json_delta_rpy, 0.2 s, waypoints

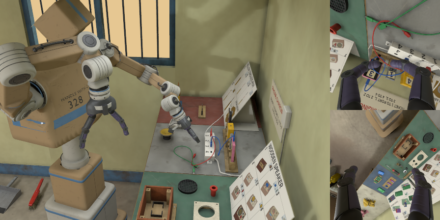R 342 -260 1251, 0 0 -100, 64 77 0, 126, tips 0 -74 146, 0 74 147. L 498 309 915, 60 3 -80, -48 82 -33, 21, tips 0 19 130, 0 -18 131. Base. Camera 858 -1056 1854, -32 82 -48, 93 36 -1

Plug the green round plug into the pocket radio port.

{"right": {"position": {"x": -0.2, "y": -0.6, "z": 0.0}, "rotation": {"roll": -0.1, "pitch": 0.1, "yaw": 0.3}, "index": {"index_x": 0.0, "index_y": -0.1, "index_z": 0.0}}, "left": {"position": {"x": 4.3, "y": -27.9, "z": -6.4}, "rotation": {"roll": 13.7, "pitch": 12.2, "yaw": -30.6}, "thumb": {"thumb_x": 0.0, "thumb_y": 0.6, "thumb_z": 0.8}, "index": {"index_x": 0.0, "index_y": 0.1, "index_z": 0.1}}, "base": {"forward": 0.1, "left": 0.1, "turn_left": -0.1}}
